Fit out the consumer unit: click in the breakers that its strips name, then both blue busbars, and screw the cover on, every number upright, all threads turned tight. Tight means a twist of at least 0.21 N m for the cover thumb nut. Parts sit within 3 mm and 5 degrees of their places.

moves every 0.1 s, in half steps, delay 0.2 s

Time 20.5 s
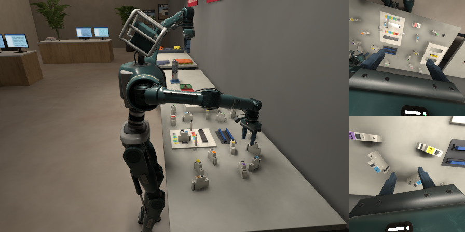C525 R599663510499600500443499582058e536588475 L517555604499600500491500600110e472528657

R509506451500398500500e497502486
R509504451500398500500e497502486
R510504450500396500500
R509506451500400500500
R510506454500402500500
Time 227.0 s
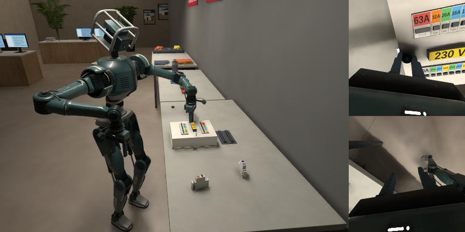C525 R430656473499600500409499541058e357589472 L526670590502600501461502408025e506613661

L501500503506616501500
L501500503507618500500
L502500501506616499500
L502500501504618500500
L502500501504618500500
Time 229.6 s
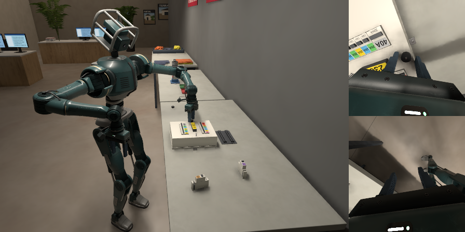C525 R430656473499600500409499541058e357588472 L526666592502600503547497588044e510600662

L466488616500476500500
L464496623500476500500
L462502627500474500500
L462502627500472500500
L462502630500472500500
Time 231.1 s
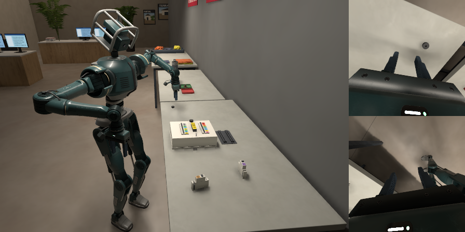C525 R430656473499600500409499541058e357588472 L498663685502600502481498598044e444580724

L485576554500488500500
L494570525
L497550508
L499526502
hold
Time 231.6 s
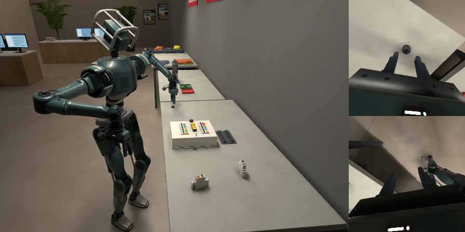C525 R431656473499600500409499541058e357588472 L493680701502600502469499595044e439579725

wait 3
L501500498
hold
L501500498
hold
hold
L498510496502522501500
L497524493502542501500
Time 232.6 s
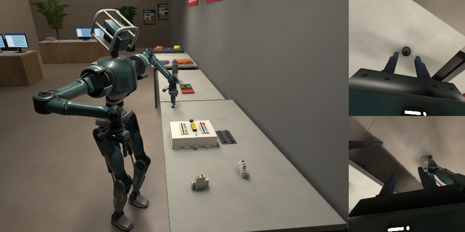C525 R430656473499600500409499541058e357588472 L493681701502600502469498595044e440579725

L496532495502536501500e519508500
L497534498500518500472
L500524500
L500514500500502500500
hold
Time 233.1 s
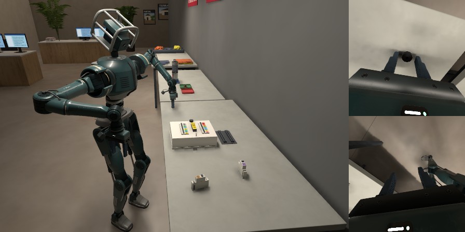C525 R430656473499600500409499541058e357588472 L492688700502600503492498600039e444580724

L500502500
hold
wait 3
L500478500
L500452500500498500500
L503420495500492500500
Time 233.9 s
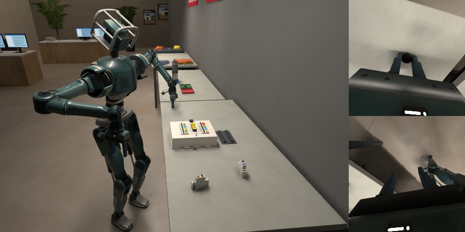C525 R430656473499600500409499541058e357588472 L492687700502600503492498600026e444580724

L508402484500480500500e447484502
L521402462498456499500e468500502
L536414442498430499500e506512501
L544442429497414501500e548522499
L547468421497406498500e571524495
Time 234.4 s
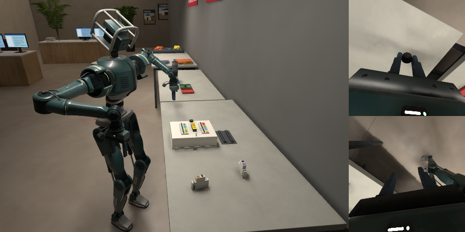C525 R430656473499600500409499541058e357588472 L497664693502600503462498593026e437578725

L547488416497402498500e583528490
L544496417497402498500
L538500415497402498500
L531500416497402498500
L525500414497404498500
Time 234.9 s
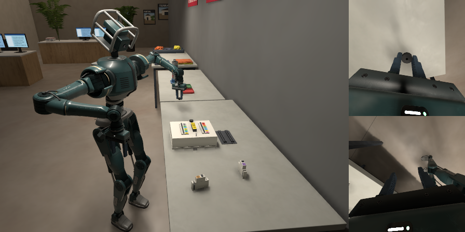C525 R430656473499600500409499541058e357589472 L509660671502600503404501529026e458585721

L517500412497404498500
L511500410497402498500
L506498407497402498500
L501498404497402498500e577514444
L499500398498402499500
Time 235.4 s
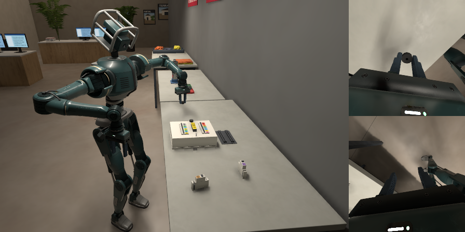C525 R430656473499600500409499541058e357589472 L513660647502600503417503444026e479591711

L503500392498404499500
L508500385497404498500
L512498378497406498500
L515500377497412498500e566518386
L518500372498416499500
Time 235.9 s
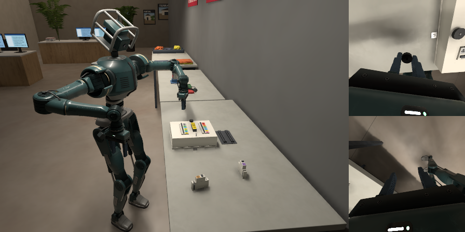C525 R430656473499600500409499541058e357588472 L515660618502600503490503401026e499596689

L522498373498422499500
L524498374497426498500
L526500375498430496500
L526500375498432496500
L526498375497434498500
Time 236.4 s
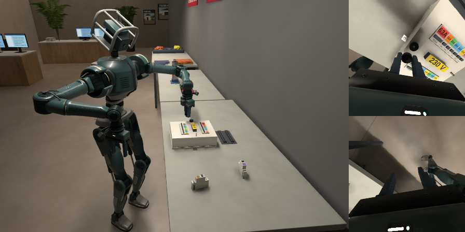C525 R430656473499600500409499541058e357588472 L520661588501600503552502415026e509600663

L527498376497434498500
L529498377497434498500
L527498387498440496500
L522500408499452497500
L518508433498466499500
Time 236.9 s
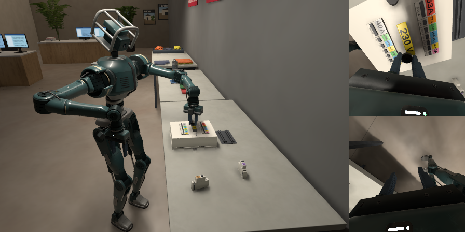C525 R430656473499600500409499541058e357588472 L527661552501600504593500464026e506601622

L514514459497478498500
L508512484
L504504498501496498500
L502500501
L500500500500500500500
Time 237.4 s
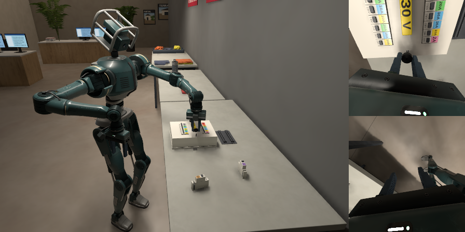C525 R430656473499600500409499541058e357588472 L530663542502600503598499482026e500601609

hold
L503506502496496502500
L506512501495492504500
L506514501496494502500
L502512501
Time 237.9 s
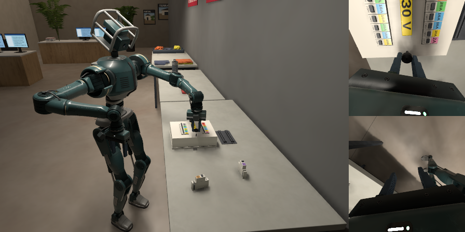C525 R430656473499600500409499541058e357588472 L530664542501600502599500484026e500601609

L500512500
L500512500
L500512500
L500512500
L500508500
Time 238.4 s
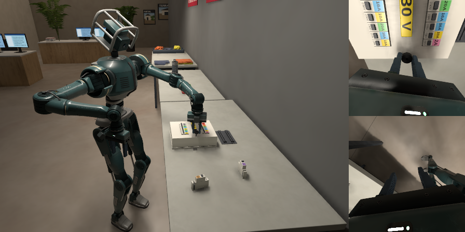C525 R430656473499600500409499541058e357588472 L531667542500600501599500486026e500603609

L500502500
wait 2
L500508500
L500514500500506500500
L500510500500546500500
L502502501500590500500
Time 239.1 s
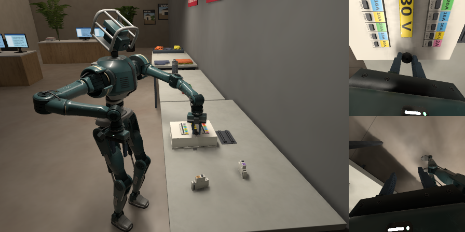C525 R430656473499600500409499541058e357588472 L531669542500600501599500485026e499605609

L502500501500612500500
L502500501500616500500
L502500501501616498500
L502500501501616498500
L503500502501616498500
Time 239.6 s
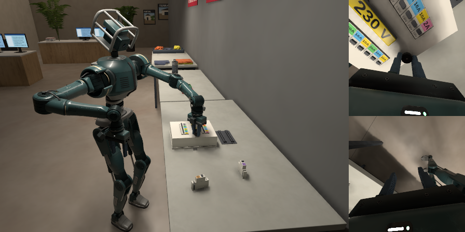C525 R430656473499600500409499541058e357588472 L531670542500600500563501422026e500604609

L504500500501616498500
L504500500501616498500
L504500500499616497500
L504500500499618497500
L504500500499616497500
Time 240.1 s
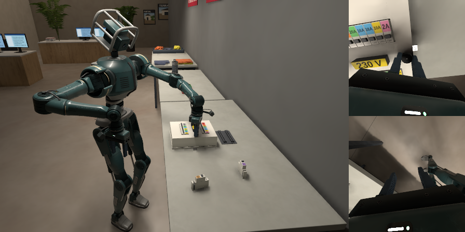C525 R430656473499600500409499541058e357588472 L530670542499600501463500407026e500603609

L504500500499616497500
L504500500499614497500
L506500499499616497500
L506500499499616497500
L504500498499616497500
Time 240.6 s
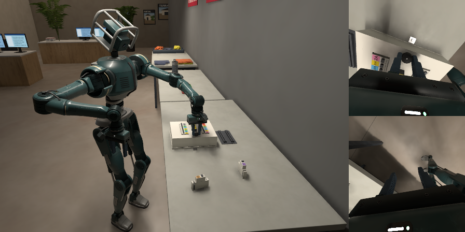C525 R430656473499600500409499541058e357588472 L531670542499600501400499499026e500602609

L504500498499616497500
L504500498499616497500
L504500498499618497500
L504500498498616499500
L504500498498616499500
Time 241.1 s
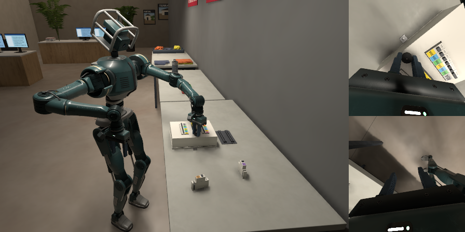C525 R430656473499600500409499541058e357588472 L531670542499600501450498587026e500601608

L503500499497618498500
L503500499498616499500
L501500498498616499500
L501500498498608499500
L501500498498568499500
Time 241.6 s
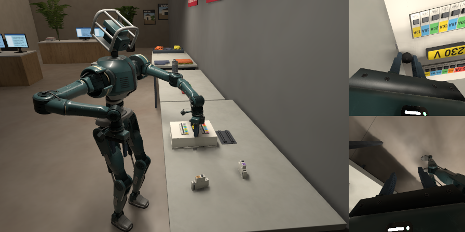C525 R430656473499600500409499541058e357588472 L531670542499600501552499585026e500601608

L501500498498526499510
L501500498499504502508
L501500498499500502500
hold
L500500500498492499500
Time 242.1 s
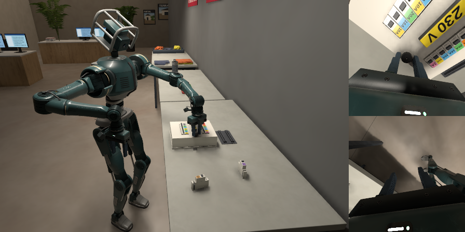C525 R430656473499600500409499541058e357588472 L531670542499600501582500558034e500601608

L502500501500456500500
L500498500500418500500
L498498499500398500500
L500500500500394500500
L502500501500392500500
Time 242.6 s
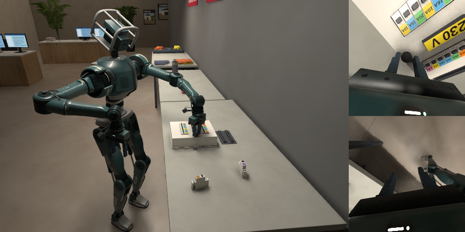C525 R430656473499600500409499541058e357588472 L531670542500600501553500585034e500601608

L500500500499392502500
L500500500499392502500
L500500500500392500500
L500500500500394500500
L500500500500394500500
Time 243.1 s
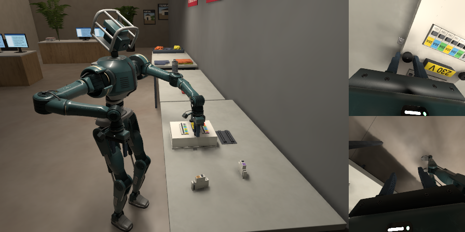C525 R430656473499600500409499541058e357588472 L531670542499600500458499591034e500601608

L499500502500394500500
L500500500500394500500
L502500501500394500500
L500500500498394499500
L499500502498392499500
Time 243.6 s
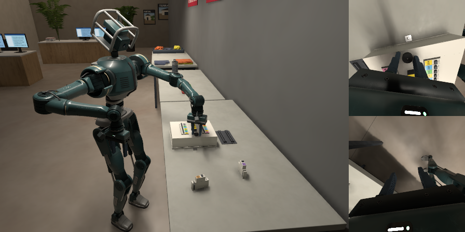C525 R430656473499600500409499541058e357588472 L531670542500600501403500525034e500601608

L499502502499400502500
L500500500499436502500
hold
hold
L500500500
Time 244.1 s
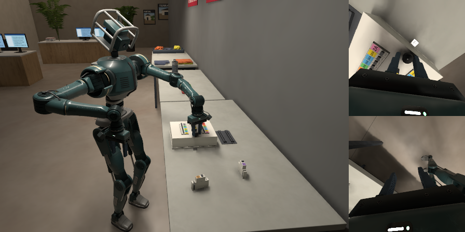C525 R430656473499600500409499541058e357588472 L531670542500600500417500444034e500602609

L500500500500500500480
hold
hold
hold
L502500501501508498490
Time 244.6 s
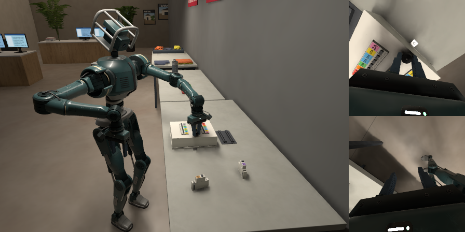C525 R430656473499600500409499541058e357588472 L531670542500600500418500442026e500602609

L502500501501544498490
L500500500501582498500
L499500502501602498500
L501500503501608498500
L501500503501608498500
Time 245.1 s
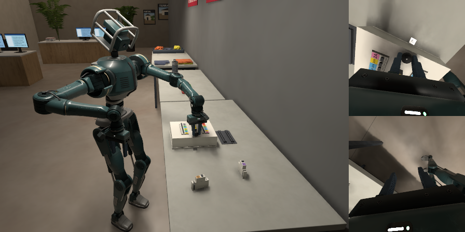C525 R430656473499600500409499541058e357588472 L531670542499600500401499489026e500601609

L502500501501608498500
L502500501499608497500
L502500501499608497500
L503500502499606497500
L503500502499606497500
